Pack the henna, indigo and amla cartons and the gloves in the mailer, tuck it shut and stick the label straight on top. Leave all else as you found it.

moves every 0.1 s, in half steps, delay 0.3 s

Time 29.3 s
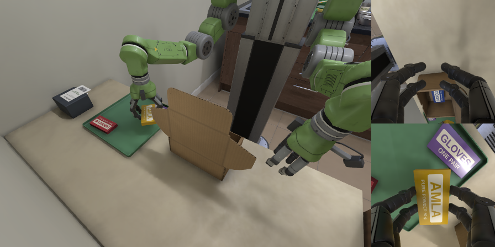C545 R465611382499600500596501529052t518466646i518533646m482533646r482466646e515568438 L562598315485598514431500428025t518521647i518479646m482479646r482521646e602559373

R591478455501448498500
R589488448501450498500
R588496442500452497500
R587500439500456497500
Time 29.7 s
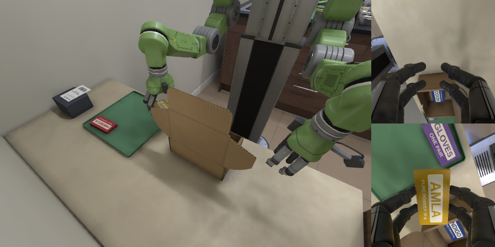C545 R484605374499600500579501561052t518466646i518533646m482533646r482466646e521564438 L562598315485598514431500428025t518521647i518479646m482479646r482521646e602559372

R584502437498466499500
R581506438498478499500
R576508439498488499500
R566510446
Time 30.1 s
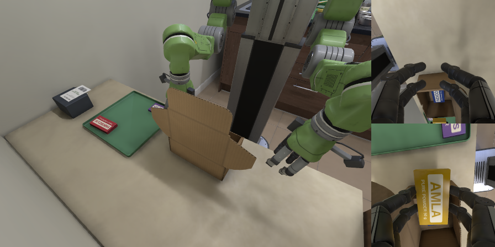C545 R499605363500600501561500579052t518466646i518533646m482533646r482466646e525563433 L562598315485598514431500428025t518521647i518479646m482479646r482521646e602559373

R549508459
R531506473
R515502489
hold
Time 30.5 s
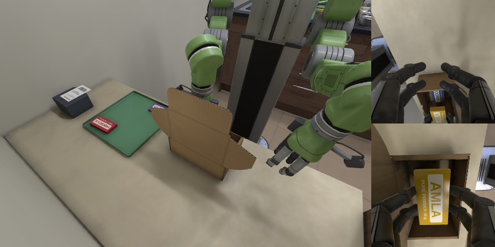C545 R513607351500600501556499583052t518466646i518533646m482533646r482466646e528563425 L562598314485598514431500428025t518521647i518479646m482479646r482521646e602559373

hold
hold
R499498502
hold
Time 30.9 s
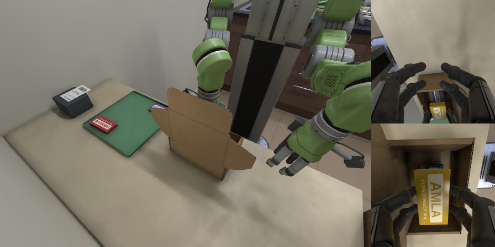C545 R515607350500600500557500582052t518466646i518533646m482533646r482466646e529563423 L562598315485598514431500428025t518521647i518479646m482479646r482521646e602559373

R499498502
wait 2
R498510503
R498524503
R497544505
R497554505500498500500
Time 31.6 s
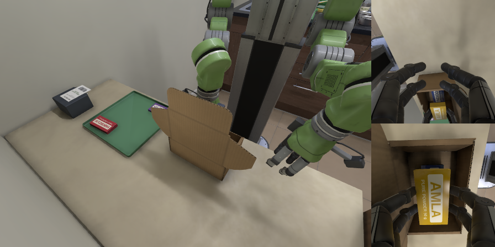C545 R514608350500600500557500582052t518466646i518533646m482533646r482466646e529564424 L562598315485598514431500428025t518521647i518479646m482479646r482521646e602559373

R497554505
R498542503t500512497i500482496m500482496r500518496
R500526503t500504499i500494499m500494499r500506499
R500514503t500499500i500501500m500501500r500499500
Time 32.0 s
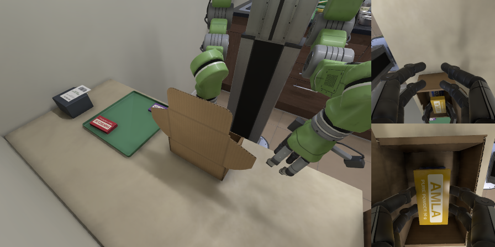C545 R514617350500600501556499583052t518466646i518533646m482533646r482466646e529568425 L562598315485598514431500428025t518521647i518479646m482479646r482521646e602559373

Rt500499500i500501500m500501500r500499500
Rt500499500i500502500m500502500r500499500
Rt500498500i500502500m500502500r500498500
Rt500496500i500504500m500504500r500496500
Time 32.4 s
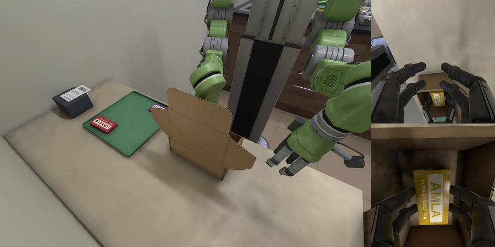C545 R513622350500600500556500583055t518464646i518535646m482535646r482464646e529570425 L562598315485598514431500428025t518521647i518479646m482479646r482521646e602559373

Rt500496500i500504500m500504500r500496500
R502496501
R502488501
R500474503
R494456508
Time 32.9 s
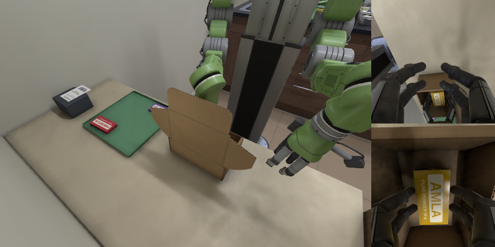C545 R513622350500600500556500583063t518460646i518539646m482539646r482460646e529570425 L562598315485598514431500428025t518521647i518479646m482479646r482521646e602559373

R487444515
R470440528
R454444541
R437456554
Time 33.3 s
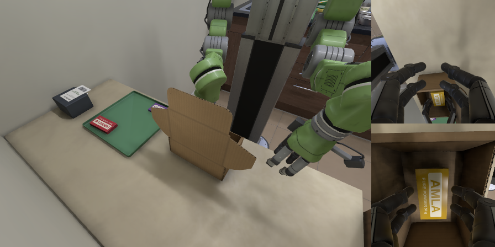C545 R512614351500600500556500583065t518459646i518540646m482540646r482460646e528567426 L562598315485598514431500428025t518521647i518479646m482479646r482521646e602559373

R426472563
R418486567
R415496567502498501500e483490534
R417502568
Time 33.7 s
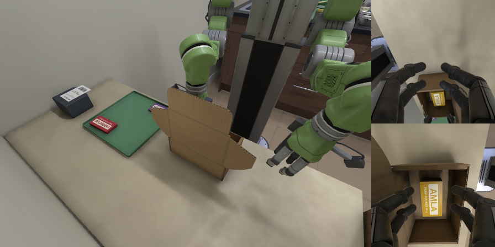C545 R503606359500600499556500583065t518459646i518540646m482540646r482460646e525564432 L562598315485598514431500428025t518521647i518479646m482479646r482521646e602559373

R423508573
R432516579
R438520584500498500500
R443526587
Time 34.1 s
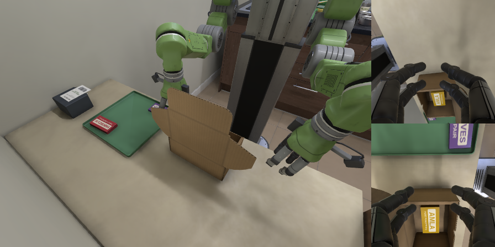C545 R484606375500600500555500583065t518459646i518540646m482540646r482460646e523563439 L562598315485598514431500428025t518521647i518479646m482479646r482521646e602559373

R446528589
R452528584
R459524574
R469518554502498501500
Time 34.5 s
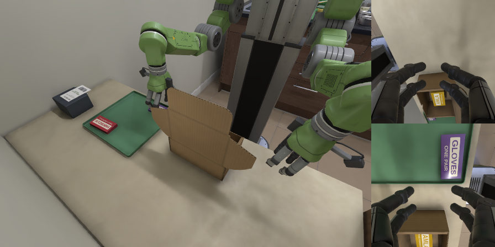C545 R473610390501600499554500584065t518459646i518540646m482540646r482460646e523565448 L562598315485598514431500428025t518521647i518479646m482479646r482521646e602559373

R479512537
R492504519
hold
R500498503
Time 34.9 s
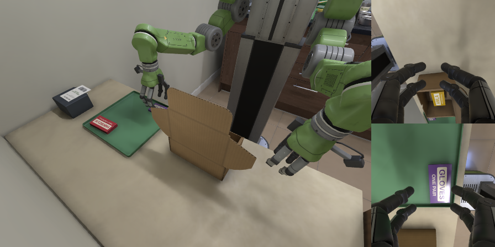C545 R465614403501600499554500584065t518459646i518540646m482540646r482460646e524567452 L562598315485598514431500428025t518521647i518479646m482479646r482521646e602559372

hold
R502502501e497512498
R506514502e502518501
R509528501e507520505
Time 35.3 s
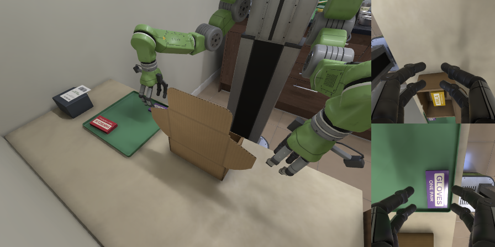C545 R464615405500600500554500584065t518459646i518540646m482540646r482460646e524567452 L562598315485598514431500428025t518521647i518479646m482479646r482521646e602559373

R509546504e510518507
R509556504500498500500
R506546502
R503528500
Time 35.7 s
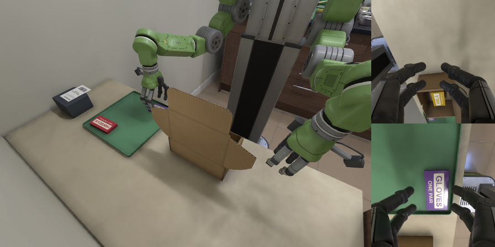C545 R466620405500600500554500584065t518459646i518540646m482540646r482460646e525570453 L562598315485598514431500428025t518521647i518479646m482479646r482521646e602560372

R502514501
R502508501
R498502496
R496498492
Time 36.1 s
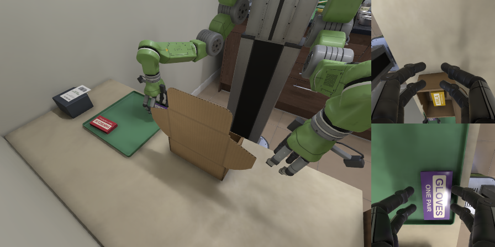C545 R466628405500600500553500585065t518459646i518540646m482540646r482460646e526573453 L562598315485598514431500428025t518521647i518479646m482479646r482521646e602560372

R494498491
R494500491
hold
R500500503i500500501m500500501
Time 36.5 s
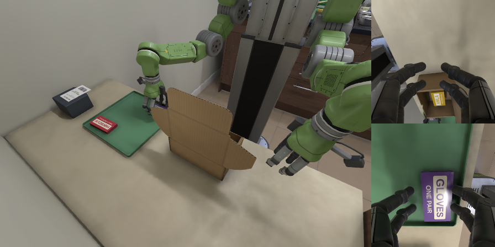C545 R465628403500600500553500585065t518459646i518541646m482541646r482460646e525573452 L562598315485598514431500428025t518521647i518479646m482479646r482521646e602560372

R503504507m500499501
R504510508i500499501
R505512506
R504514505
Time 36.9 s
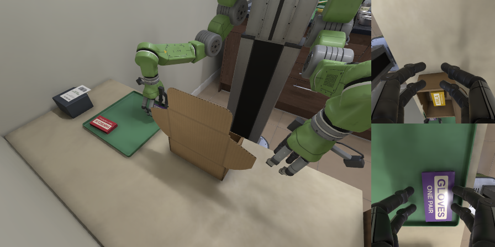C545 R465628403500600500553500585065t518459646i518540647m482540646r482460646e524573452 L562598315485598514431500428025t518521647i518479646m482479646r482521646e602560372

hold
hold
hold
Ri500500499
